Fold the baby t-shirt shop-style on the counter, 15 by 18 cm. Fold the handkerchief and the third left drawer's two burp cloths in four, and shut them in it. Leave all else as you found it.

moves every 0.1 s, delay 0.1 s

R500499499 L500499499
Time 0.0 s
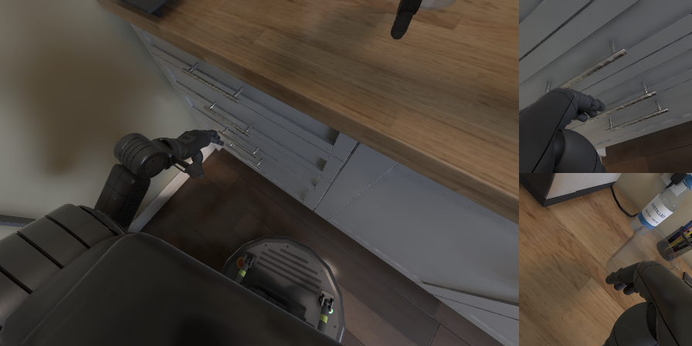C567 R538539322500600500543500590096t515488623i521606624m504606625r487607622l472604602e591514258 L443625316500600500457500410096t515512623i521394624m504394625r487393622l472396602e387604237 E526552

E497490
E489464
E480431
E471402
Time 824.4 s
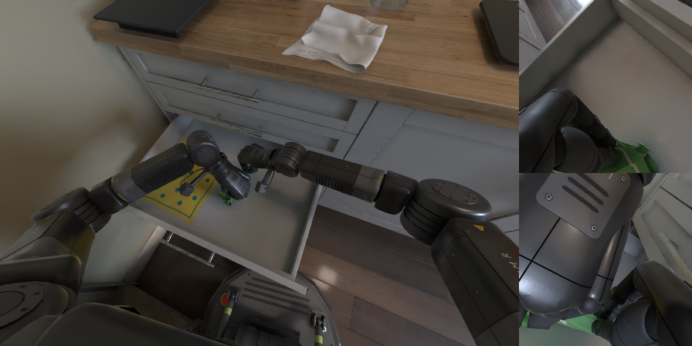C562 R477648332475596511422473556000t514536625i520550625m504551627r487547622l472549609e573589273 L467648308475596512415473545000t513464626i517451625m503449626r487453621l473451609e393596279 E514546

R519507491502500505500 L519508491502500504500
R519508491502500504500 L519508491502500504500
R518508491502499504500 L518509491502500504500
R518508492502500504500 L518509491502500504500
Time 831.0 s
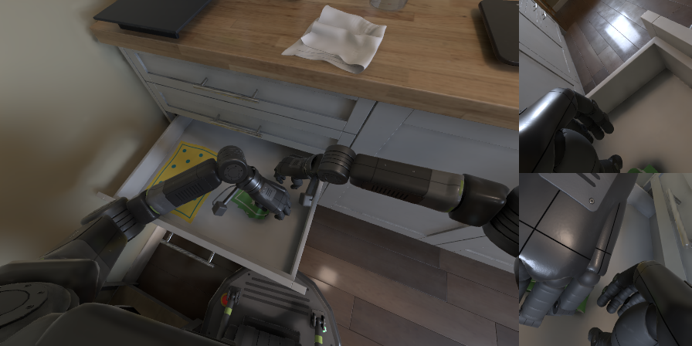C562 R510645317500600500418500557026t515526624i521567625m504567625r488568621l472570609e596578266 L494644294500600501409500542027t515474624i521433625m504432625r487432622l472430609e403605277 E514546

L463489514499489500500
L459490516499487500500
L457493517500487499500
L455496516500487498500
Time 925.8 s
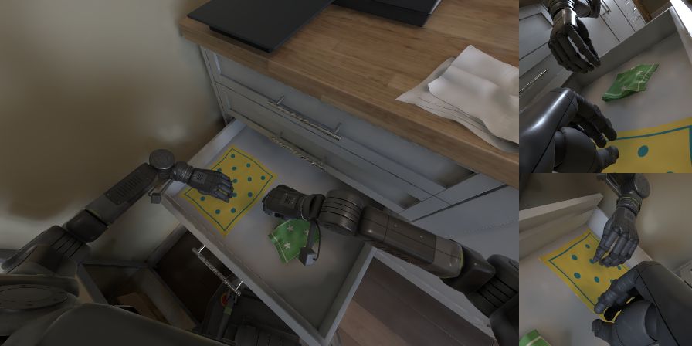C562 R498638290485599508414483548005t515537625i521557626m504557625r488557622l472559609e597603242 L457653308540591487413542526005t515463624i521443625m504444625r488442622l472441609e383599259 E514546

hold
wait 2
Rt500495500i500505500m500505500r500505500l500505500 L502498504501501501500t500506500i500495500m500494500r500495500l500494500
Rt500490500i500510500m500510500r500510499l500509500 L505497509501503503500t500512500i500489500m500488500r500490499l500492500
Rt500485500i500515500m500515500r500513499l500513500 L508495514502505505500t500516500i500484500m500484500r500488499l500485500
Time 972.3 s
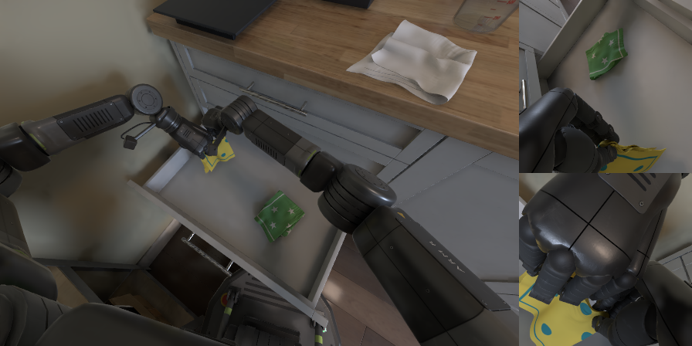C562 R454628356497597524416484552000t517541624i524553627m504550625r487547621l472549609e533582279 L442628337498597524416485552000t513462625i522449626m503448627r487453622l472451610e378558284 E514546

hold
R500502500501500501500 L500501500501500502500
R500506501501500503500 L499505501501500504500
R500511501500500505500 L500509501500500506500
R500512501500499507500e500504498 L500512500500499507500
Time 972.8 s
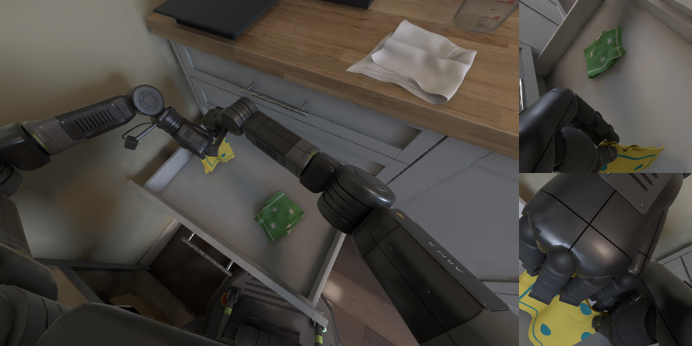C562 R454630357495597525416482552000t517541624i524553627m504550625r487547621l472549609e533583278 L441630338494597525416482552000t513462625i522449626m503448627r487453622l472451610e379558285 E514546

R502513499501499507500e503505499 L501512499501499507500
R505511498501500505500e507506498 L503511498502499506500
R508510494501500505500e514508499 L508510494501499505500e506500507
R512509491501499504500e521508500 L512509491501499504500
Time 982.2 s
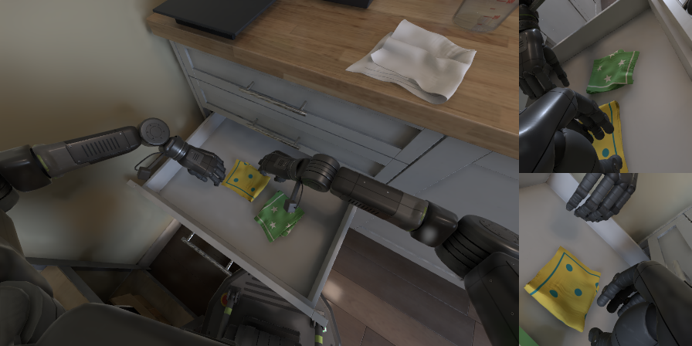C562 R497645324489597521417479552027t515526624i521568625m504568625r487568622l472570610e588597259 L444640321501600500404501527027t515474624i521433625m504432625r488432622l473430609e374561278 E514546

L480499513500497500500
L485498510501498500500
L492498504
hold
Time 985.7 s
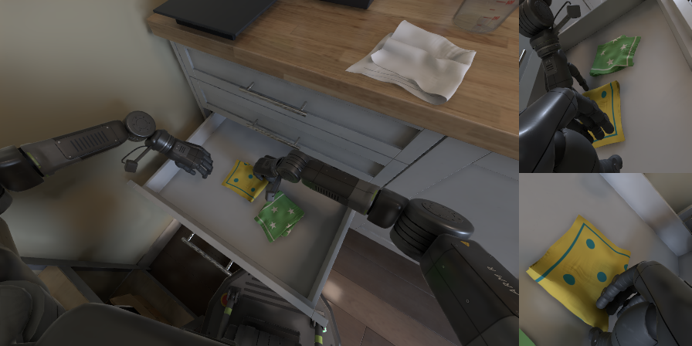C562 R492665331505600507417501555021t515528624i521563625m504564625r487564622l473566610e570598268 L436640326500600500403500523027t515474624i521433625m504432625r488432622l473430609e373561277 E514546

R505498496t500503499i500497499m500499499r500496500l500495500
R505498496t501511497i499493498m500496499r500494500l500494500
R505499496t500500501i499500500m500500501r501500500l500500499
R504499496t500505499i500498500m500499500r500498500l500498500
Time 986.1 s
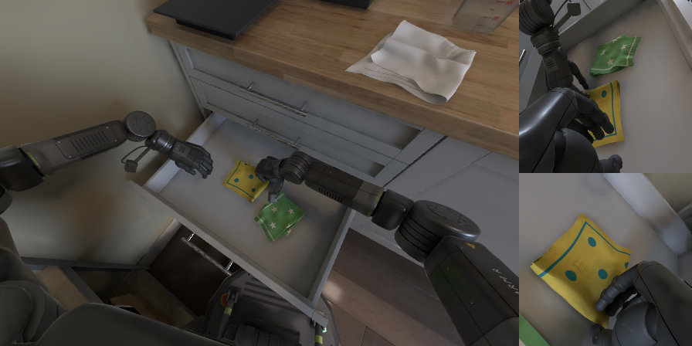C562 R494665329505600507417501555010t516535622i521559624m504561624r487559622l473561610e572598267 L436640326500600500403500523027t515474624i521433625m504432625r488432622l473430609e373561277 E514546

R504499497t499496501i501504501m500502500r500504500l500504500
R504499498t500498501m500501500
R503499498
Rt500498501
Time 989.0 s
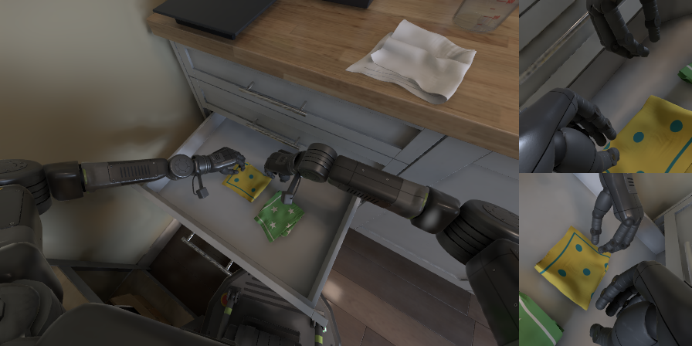C562 R503645323506599508418500558017t515531625i521563625m504563625r487563622l473565609e587591264 L469656337528594519422534448009t515465624i521442625m504442625r488441622l473439609e383572286 E514546

L517514504503487496500e516518507
L513511503503490497500e514515506
L510507502503493497500
L506503501502496498500
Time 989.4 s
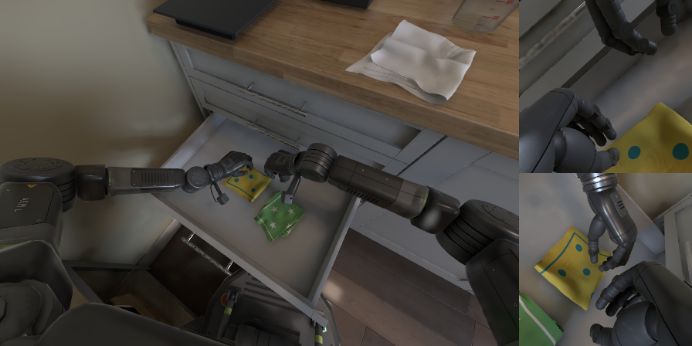C562 R502645322506600508418500558017t515531625i521563625m504563625r487563622l473565609e587591264 L476661339530591528433541438009t515465624i521442625m504442625r488441622l473439609e388579288 E514546

hold
hold
hold
L500500499
L500502499
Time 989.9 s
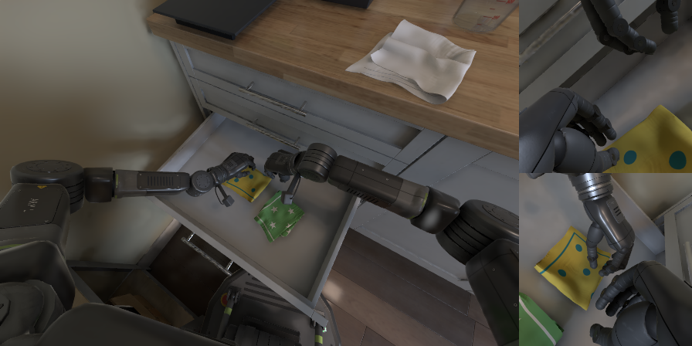C562 R502645323506599508418500558017t515531625i521563625m504563625r487563622l473565609e587591264 L477662339530591530435542437009t515465624i521442625m504442625r488441622l473439609e389580288 E514546

L500503499
L500503499
hold
L500499499
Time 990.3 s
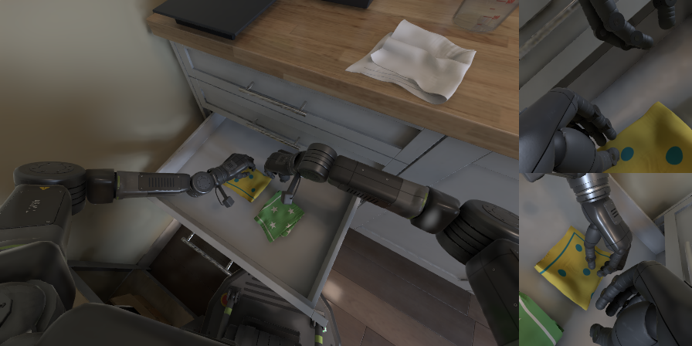C562 R502645323506600508418500558017t515531625i521563625m504563625r487563622l473565609e587591264 L476663339530591530435542437009t515465624i521442625m504442625r488441622l473439609e389581288 E514546

hold
hold
hold
L500499500
hold
hold
L501499499
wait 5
L501500500
hold
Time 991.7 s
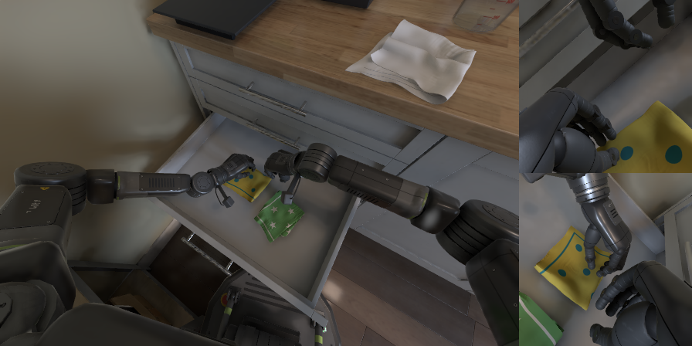C562 R502645323506599508418500558017t515531625i521563625m504563625r487563622l473565609e587591264 L476664339530591530435542437009t515465624i521442625m504442625r488441622l473439609e390581288 E514546

L500499499
L500498499
hold
L501499500
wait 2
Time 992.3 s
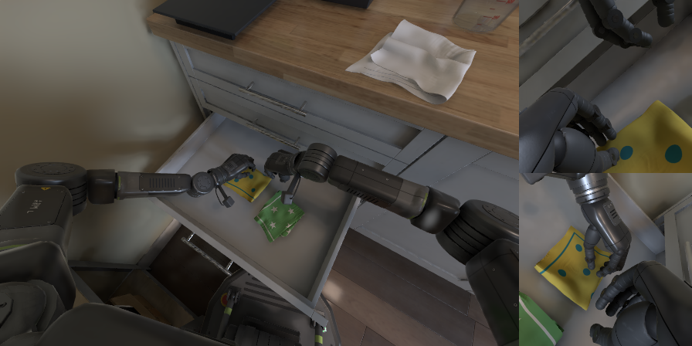C562 R502645323506599508418500558017t515531625i521563625m504563625r487563622l473565609e587591264 L477664339530591530435542437009t515465624i521442625m504442625r488441622l473439609e390581288 E514546

L501499499
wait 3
L500500499
L500501500
hold
hold
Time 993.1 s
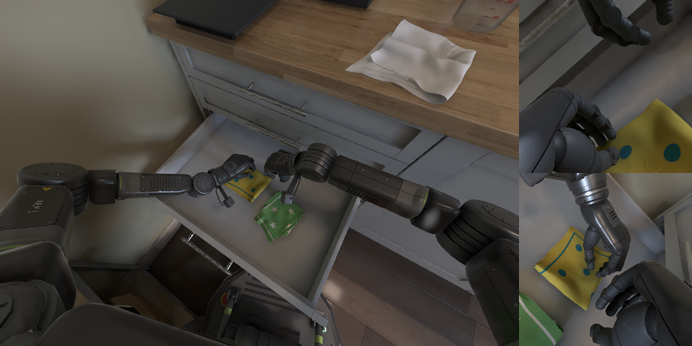C562 R502645323506599508418500558017t515531625i521563625m504563625r487563622l473565609e587591264 L477665340530591530435542437008t515464624i521442625m504442625r488441622l473439609e390582288 E514546

L501499499
L501500499
Lt500501500
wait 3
Lt501502501
hold
hold
L501500501t501503501
L502499502
L502499504
L503499505t500503501
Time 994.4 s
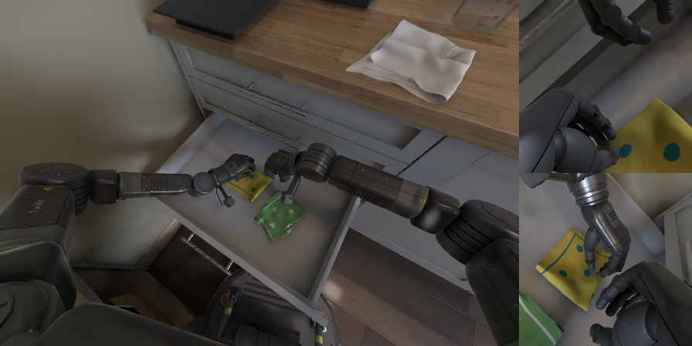C562 R502645323506599508418500558017t515531625i521563625m504563625r487563622l473565609e587592265 L477665340530591530435542437008t516464624i521442625m504442625r488441622l473439609e391582288 E514546

L503499507
L503498508
L503498509t499502500
L504497509
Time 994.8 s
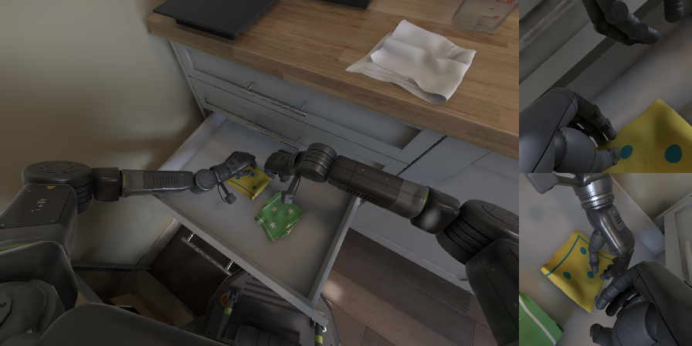C562 R502645323506600508418500558017t515531625i521563625m504563625r487563622l473565609e586592264 L478664343530591529435542437009t516465625i521442625m504442625r488441622l473439609e392582289 E514546

L504497509
L504497509t499501500
L504497509t499499500
L504497509t500498500
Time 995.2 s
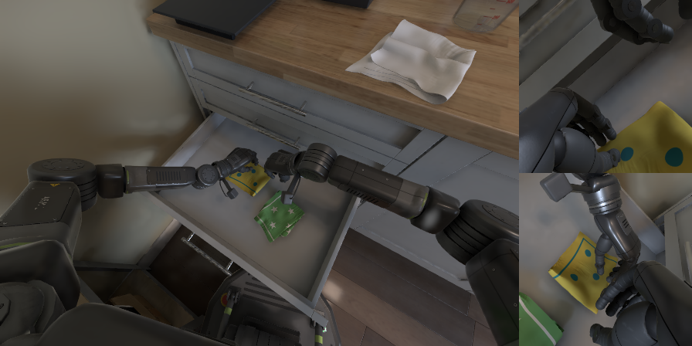C562 R502645322506600508418500558017t515531625i521563625m504563625r487563622l473565609e586591264 L479664347530591529435542437010t515467625i521442625m504442625r488441622l473439609e394582291 E514546

L504497509
L504497508
L504497509
L504497509
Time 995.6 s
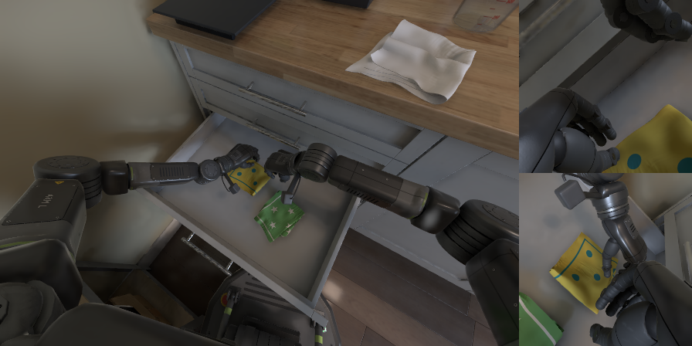C562 R502645322506599508418500558017t515531625i521563625m504563625r487563622l473565609e586591264 L481663350530591529435542437008t515465625i521442625m504442625r488441622l473439609e396582292 E514546

L504497509
L504497507
L503497506
L502498505
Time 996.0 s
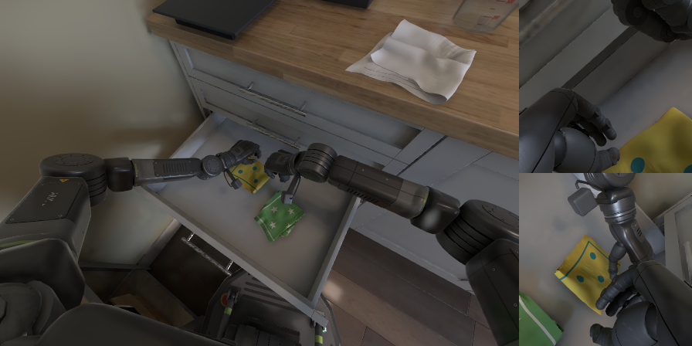C562 R502645322506599508418500558017t515531625i521563625m504563625r487563622l473565609e586591264 L482663354530591529435542437008t515465625i521442625m504442625r488441622l473439609e398582293 E514546

hold
hold
hold
R500498499 L497493495
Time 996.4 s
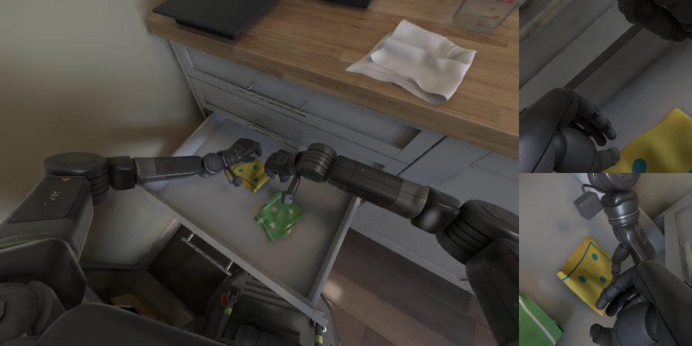C562 R502645322506599508418500558017t515531625i521563625m504563625r487563622l473565609e586591264 L483663355530591530435542437008t515465625i521442625m504442625r488441622l473439609e398582294 E514546

R500497498 L494487490
R499495498 L490480484500502501500
R499495497501500500500 L488476480499505502500
R498494497 L486474478498509504500
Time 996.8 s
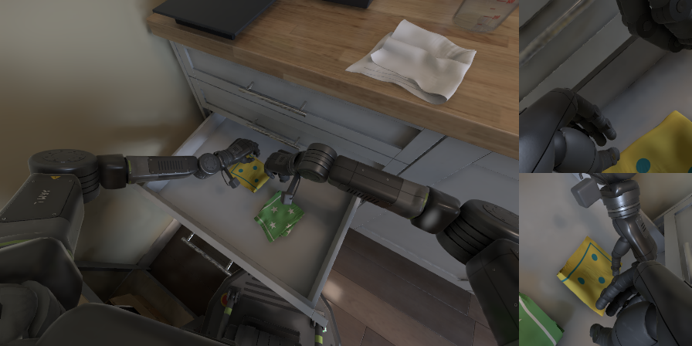C562 R502644322506599508418500558017t515531625i521563625m504563625r487563622l473565609e587591264 L480657351530591529434542438008t515465625i521442625m504442625r488441622l473439609e392575293 E514546

R498494496 L486474476497513506500
R498494497 L486475476497516507500
R497494497 L486475477497517508500
R497494497 L486477478496517508500
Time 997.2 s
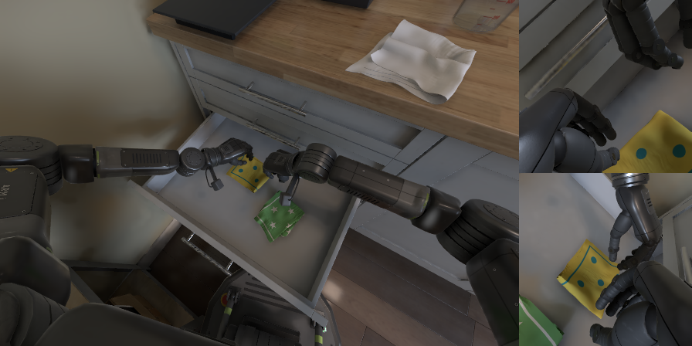C562 R501642321506599509418499558017t515531625i521563625m504563625r487563622l473565609e587591265 L473648341527594521421534450008t515465625i521442625m504442625r488441622l473439609e385562292 E514546

R498493496 L487478479496516508500
R498494496 L488480480496516507500
R498494497 L488481481497517507500
R497494497 L489484482497517507500e493487494
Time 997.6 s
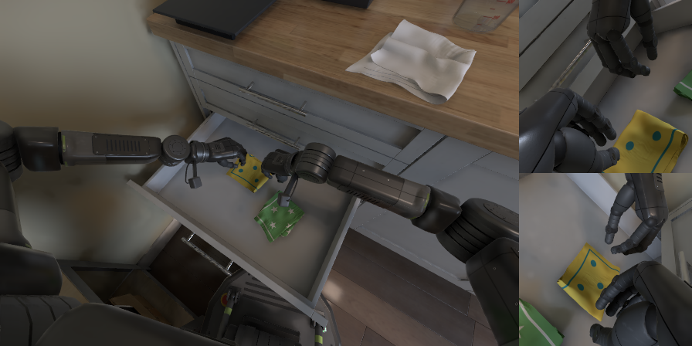C562 R500640320506599509418499558017t515531625i521563625m504563625r487563622l473565609e586591265 L468640333521597511408523468008t515465625i521442625m504442625r488441622l473439609e382550291 E514546

R498493497 L489487483497516508500e494493494
R498494496 L491490485497515507500e496499495
R499494497 L493492488497513506500e498501497
R499496497 L495495491497511505500e500502500
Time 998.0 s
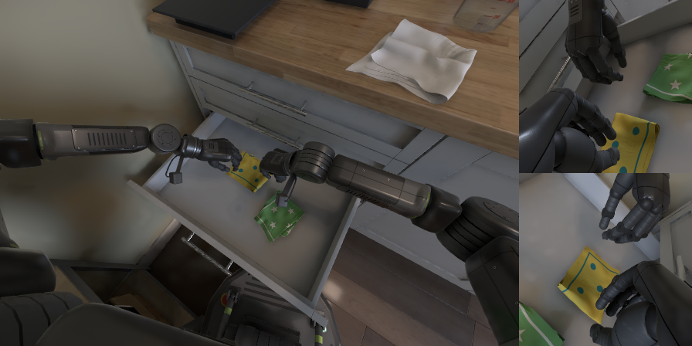C562 R499638319506599509418499558017t515531625i521563625m504563625r487563622l473565609e586590265 L463635327513599504402513488008t515465625i521442625m504442625r488441622l473439609e379548288 E514546

R499497498 L497498493498508504500
hold
hold
L501498499
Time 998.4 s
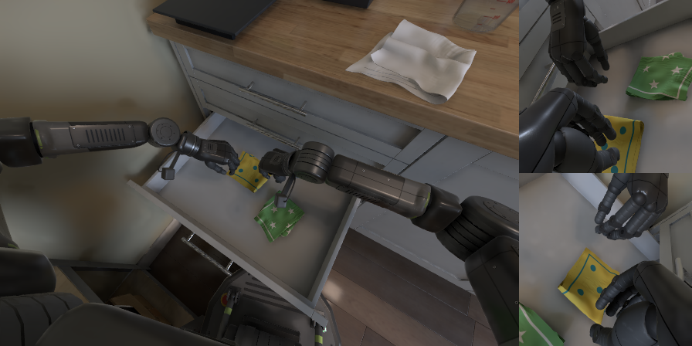C562 R498637319506599509418499558017t515531625i521563625m504563625r487563622l473565609e586590266 L462635324508600500400508497008t515465625i521442625m504442625r488441622l473439609e380548288 E514546

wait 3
B500500499
B500499489
B499497472
B498495456
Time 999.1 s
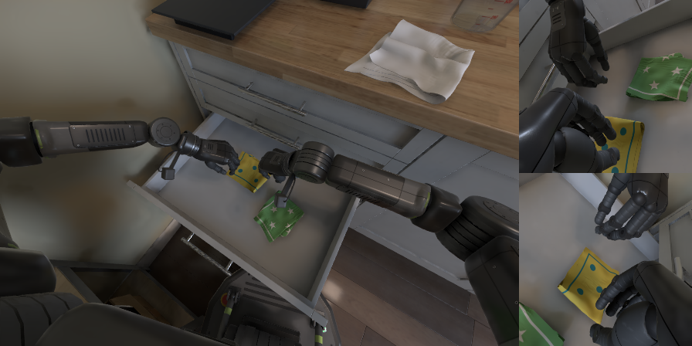C562 R499637319506599509418500558017t515531625i521563625m504563625r487563622l473565609e588590264 L462635324509600500400509497008t515465625i521442625m504442625r488441622l473439609e382548290 E514546

B498494450
B498495455
B499497469
B500499487
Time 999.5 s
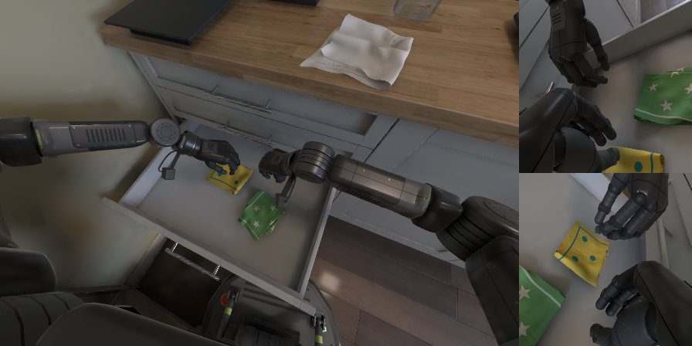C562 R498637319505599509418499558017t515531625i521563625m504563625r487563622l473565609e586590265 L462635324508600500400508497008t515465625i521442625m504441625r488441622l473439609e380548289 E514546

R499499499
hold
hold
hold
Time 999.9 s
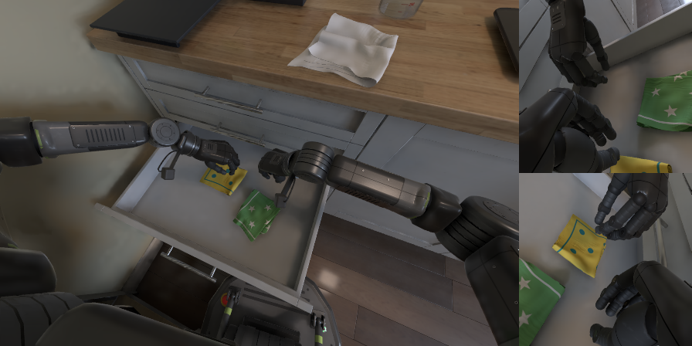C562 R498637318506599509418499558017t515531625i521563625m504563625r487563622l473565609e586590266 L462635324509600500400509497008t515465625i521442625m504441625r488441622l473439609e380548288 E514546

hold
hold
hold
R500496499 L501495499e498503497
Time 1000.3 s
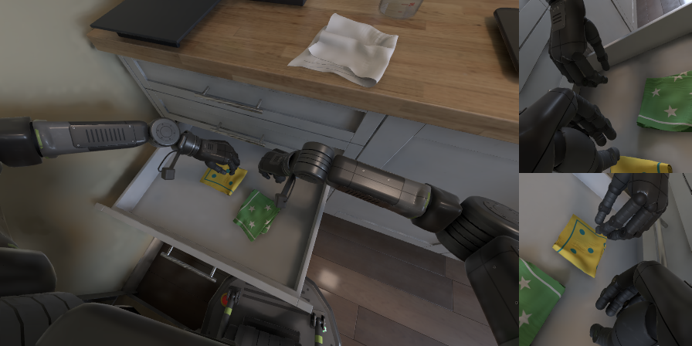C562 R499637318506599509418499558017t515531625i521563625m504563625r487563622l473565609e586590266 L462635324509600500400509497008t515465625i521442625m504441625r488441622l473439609e380548288 E514546

R501489500501500500500e496497494 L501489499501500500500e496507491
R500480500e493491489 L500481499e495505486
R500473499e491484487 L500474499e497500485
R500469499e491479488 L500469500e498496486
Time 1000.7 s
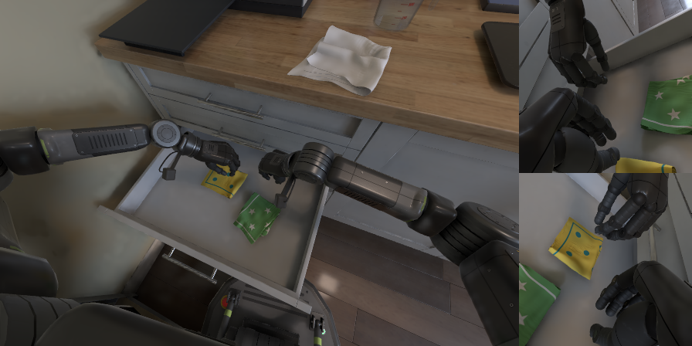C560 R500637323506599510418499558017t515531625i521563625m504563625r487563622l473565609e585594266 L463635329509600501400509497008t515465625i521442625m504441625r488441622l473439609e379556288 E514546

R501472499e492478489 L501471500e500493488
R501476499500500500500e493478490 L501475500501500500500e502491490
R501478499e493477490 L501478499e502489491
R500478499e493477491 L500478499500500500500e503488492
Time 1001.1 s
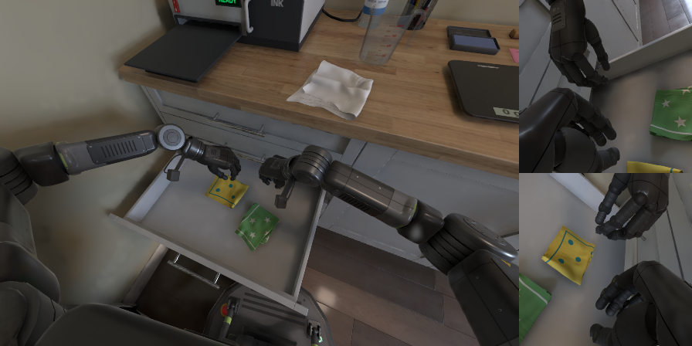C557 R502639330506599510419499558017t515531625i521563625m504563625r487563622l473565609e584597269 L465637336509600502400509498008t515465625i521442625m504441625r488441622l473439609e381565291 E514546

R500478499e493477491 L500478499e504489493
R501478499e493478491 L501478499e504490492
R501479499e493478491 L501478499e504490492
R500478499e492479492 L500477499e504491492
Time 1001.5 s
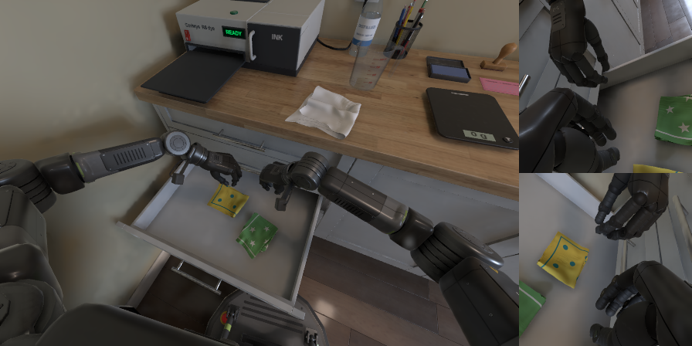C554 R504642336506599510419499558017t515531625i521563625m504563625r487563622l473565609e583599271 L467640343509600501400509498008t515465625i521442625m504441625r488441622l473439609e384572295 E514546

R500480499e492481492 L501479499e505493492
R500482499e491483491 L501483499499500500500e506496491
R501489499499500500500e491486491 L500489498e507500491
Re493495493 L500496498e505506493
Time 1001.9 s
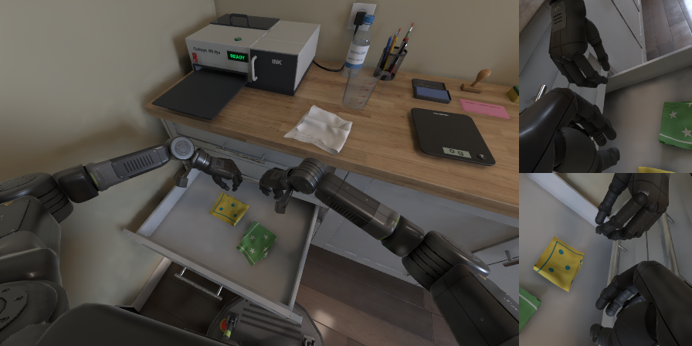C551 R505646342506599509419499558017t515531625i521563625m504563625r487563622l473565609e581602273 L468643348509600500400509498008t515465625i521442625m504441625r488441622l473439609e387581296 E514546

Le503507496
R501500499
hold
hold
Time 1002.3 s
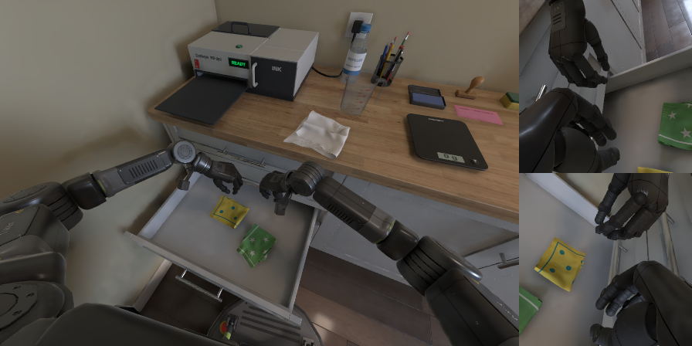C551 R505647342506599509419500558017t515531625i521563625m504563625r487563622l473565609e580604272 L468645348509600500400509498008t515465625i521442625m504441625r488441622l473439609e388583296 E514546

R501491497500500501500t500497500i500503500m500503500r500503500l500504500 Lt500503500i500497500m500497500r500497500l500497500
R502484496499499501500t500491500i500509500m500509500r500509500l500509500 Lt500509500i500491500m500492500r500492500l500492500
R504475494498499501500 Lt500513500i500487500m500487500r500489500l500489500
R505468493498498501500 L501497499r500490500l500490500
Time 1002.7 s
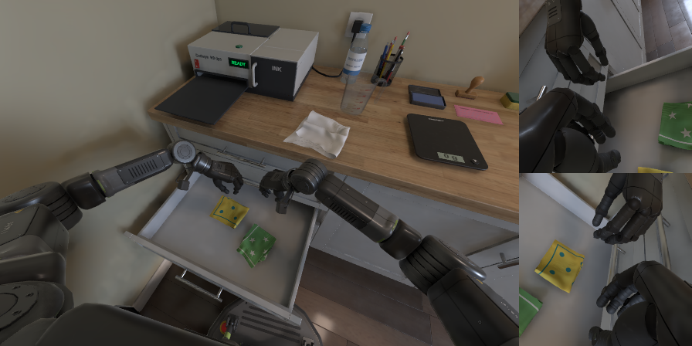C551 R506642341505600508418500558031t515524625i521570625m504570625r487570622l472572610e582602273 L468645348509600500400509498024t515472625i521434625m504434625r488434622l473432609e388583296 E514546

R506462491498498502500l500502500 L501492499500501501500
R508459491497498502500 L500485497500502502500
R510458491496498502500 L500476496500503502500
R511457492496498502500 L501470494500504502500
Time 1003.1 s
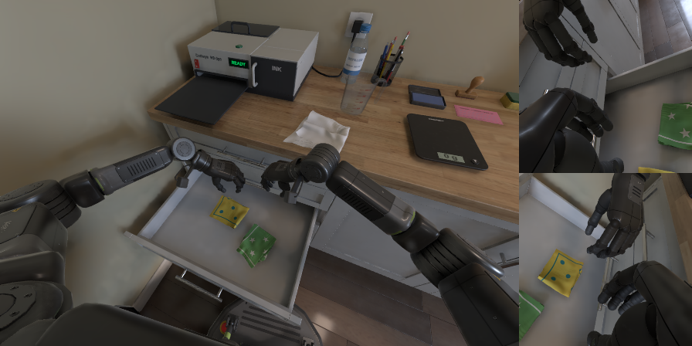C551 R508629338502600505417500556035t515522625i521572625m504572625r487572622l472574610e585598274 L468641347507600500400507500035t515478625i521428625m504428625r488428622l473426609e388582296 E514546

R512458492497498502500 L503464493500506502500
R513458493498498502500 L505460493501506503500
R515458493499498501500 L507459493501506503500
R516459493 L508460492500506503500
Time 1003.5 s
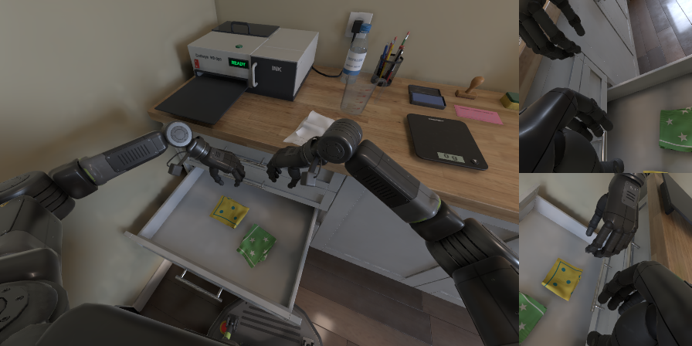C551 R513610335500600501415499553035t515522625i521572625m504572625r487572622l472574610e591590277 L470625345503600501400503508035t515478625i521428625m504428625r488428622l473426609e387576298 E514546

R516459493499499500500 L509459493500507503500
R518459493499499500500 L510459493500507503500e508486514
R519460493500499500500 L512461493500507502500e510486515
R521462493500499500500 L514462493500507501500
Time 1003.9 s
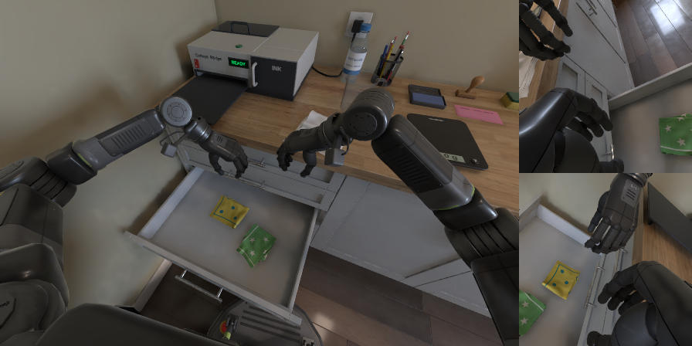C551 R520594332500600500415500552035t515522625i521572625m504572625r487572622l472574610e596582278 L473609342500600501402500517035t515478625i521428625m504428625r488428622l473426609e390571303 E514546

R524463495500498500500 L517461493500507500500
R527467497 L519462493500506500500
R531474506501499499500 L521464493499506500500
R533480515502500499500 L523466492500506500500
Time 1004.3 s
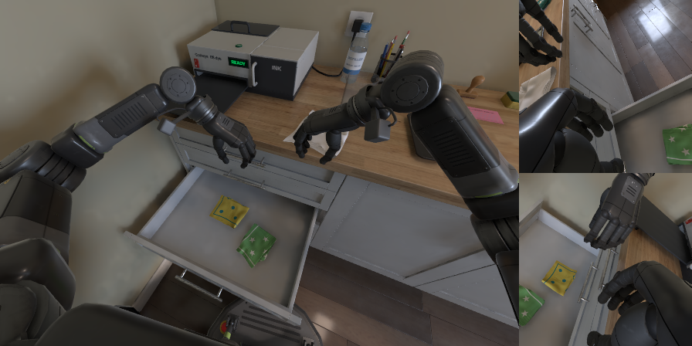C551 R530581332500600501414499550035t515522625i521572625m504572625r487572622l472574610e600575278 L480594340500600500404500526035t515478625i521428625m504428625r488428622l473426609e396567309 E514546

R532486523502500499500 L525468491500506500500
R530488528 L527470491500507500500
R529491530501500499500 L529474491500507500500
R528493531502500499500 L532478491500507500500e530488517
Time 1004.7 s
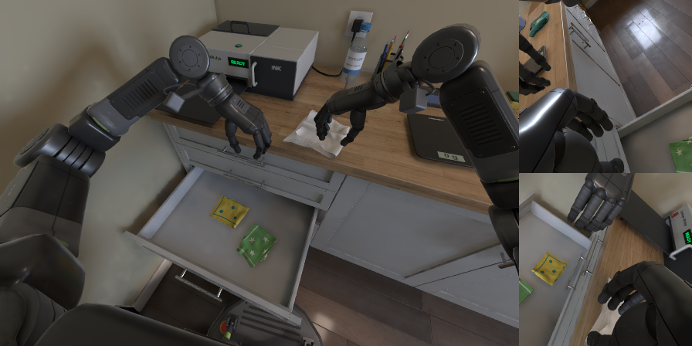C551 R543576343501600503414499550035t515522625i521572625m504572625r487572622l472574610e601570278 L491583337500600500406500535035t515478625i521428625m504428625r488428622l473426609e406563316 E514546

R526496532 L536482493501506500500
R525498533502500499500 L538485496502506499500
R523503534 L539489500502505499500
R521507535 L539491503502504499500
